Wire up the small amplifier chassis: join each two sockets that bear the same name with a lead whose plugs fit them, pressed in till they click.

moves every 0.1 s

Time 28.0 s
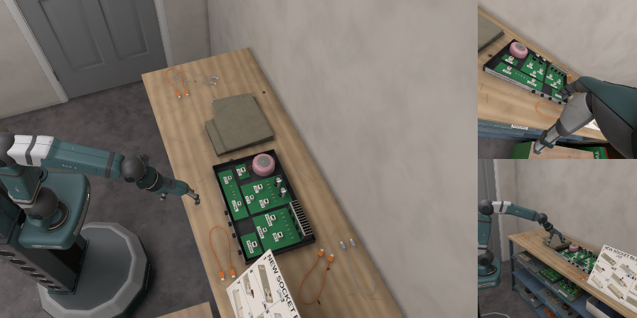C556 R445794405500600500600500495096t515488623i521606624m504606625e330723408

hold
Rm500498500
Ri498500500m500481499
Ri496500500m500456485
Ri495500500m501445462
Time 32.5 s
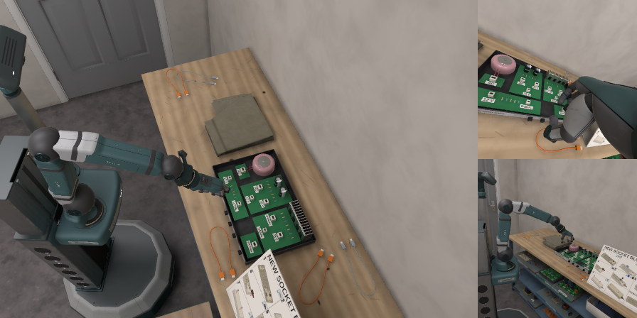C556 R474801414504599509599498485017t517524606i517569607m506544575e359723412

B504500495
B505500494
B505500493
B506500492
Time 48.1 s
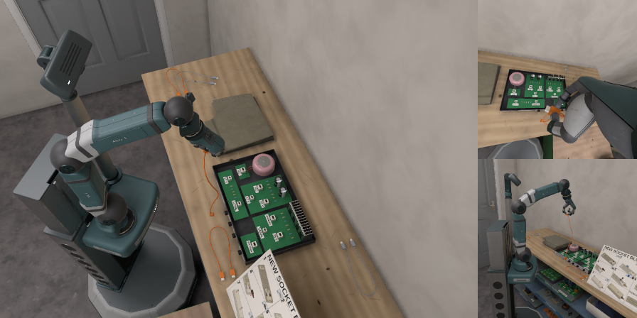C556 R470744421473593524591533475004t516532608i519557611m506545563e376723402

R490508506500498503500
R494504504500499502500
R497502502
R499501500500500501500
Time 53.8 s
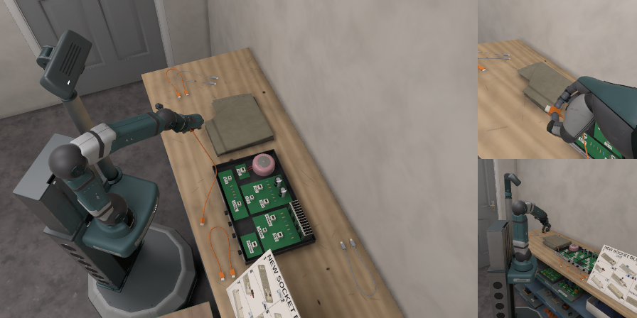C556 R449802487484596523589504545004t517532608i519557611m506545563e378723398

R487538534503493498500
R488538533502493500500
R489538531501494500500
R491539526501495500500
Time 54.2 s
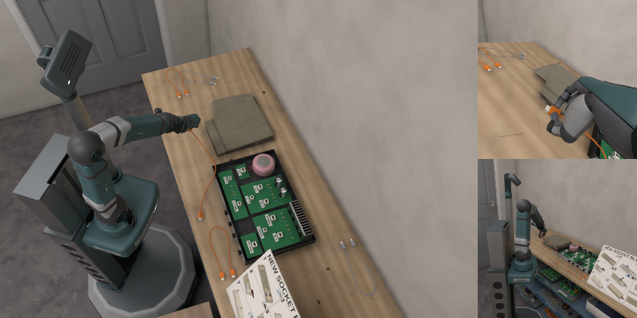C556 R444821503484596524583500556004t517532608i519557611m506545563e388723410

R493539520501496500500
R496532512
R498524505
R499523501
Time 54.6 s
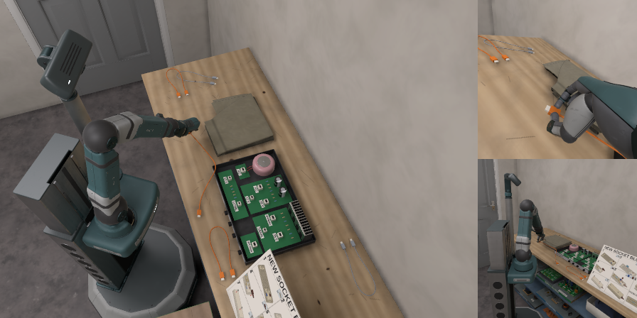C556 R442835508483596524581500559004t517532608i519557611m506545563e395726422

R500525500500500500500
R500526500
R500525500
R500519500
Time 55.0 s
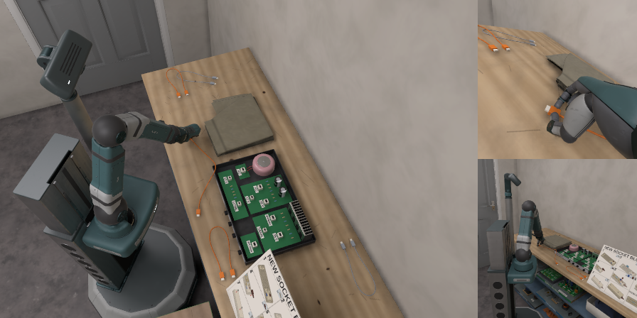C556 R442846508483596524581500559004t517532608i519557611m506545563e400728429

R500512500
R500505499
hold
hold
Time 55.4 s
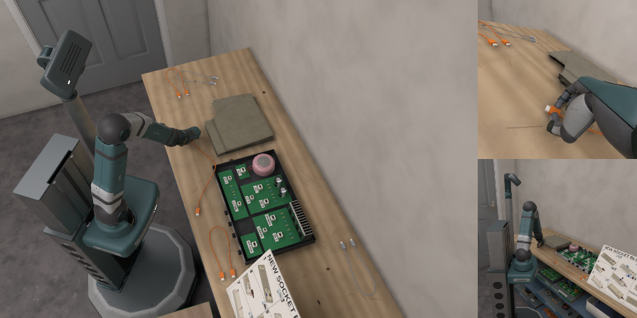C556 R442849508483596524581500559004t517532608i519557611m506545563e401730431

hold
R500500500
hold
hold
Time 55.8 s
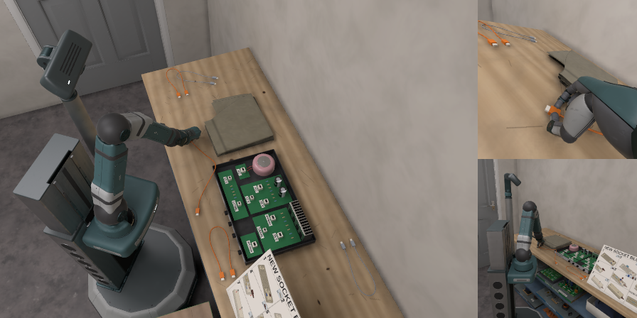C556 R442849508483596524581500559004t517532608i519557611m506545563e401730431

hold
Rt503516490i505478483
Rt501507496i502490494
Rt500499500i500501500
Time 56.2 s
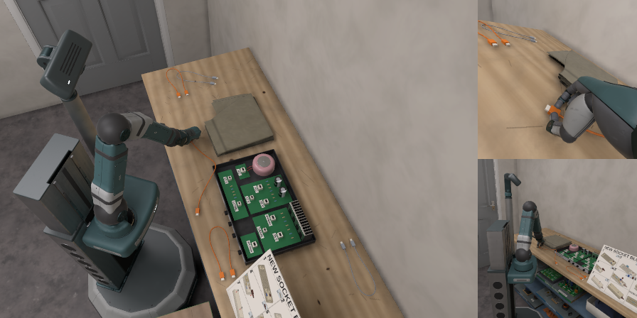C556 R442849508483596524581500559004t517531608i518557611m506545563e401730431

Rt499497500i500503500
Rt499495500i499505500
Rt499486498i498517497m500499504
Rt497482505i496525502m500499507
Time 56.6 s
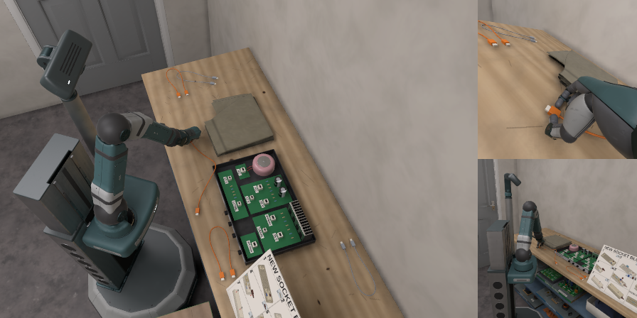C556 R442849508483596524581500559014t517525608i518564610m506544564e401730431

Rt498480513i497527514m500498507
Rt502485515i499515515m500500506
Rt499491511i500506510m500500505
Rt500493505i500508504
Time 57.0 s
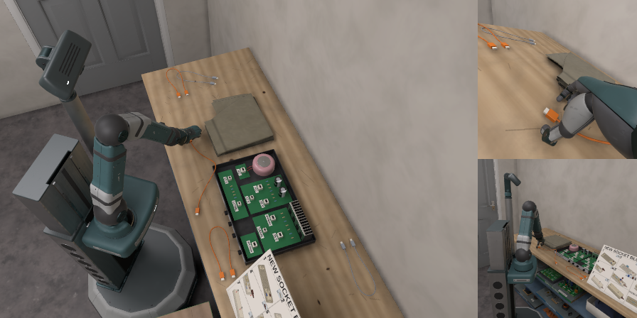C556 R442847508484595525581499559039t517510621i516586624m506543571e400729430

Rt502492502
Rt502492501i500502500
Rt502493500
Rt498499500i500499500
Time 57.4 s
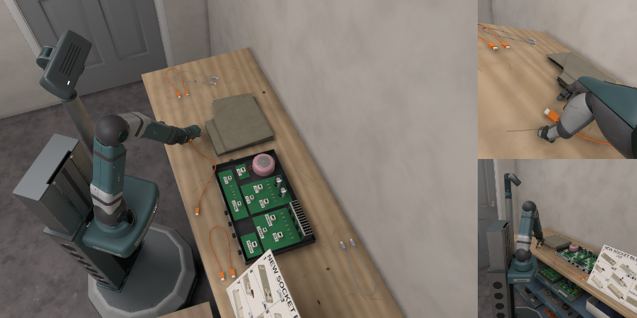C556 R442847509483595524581500559046t519506625i515590626m506543574e400729430

R500506498t497507500i500493500m500500498
R500499498t496510500i500491500m500500497
R502488497t496508500i500491500m500500497
R505475496500500499500t498502500i500498500m500500497
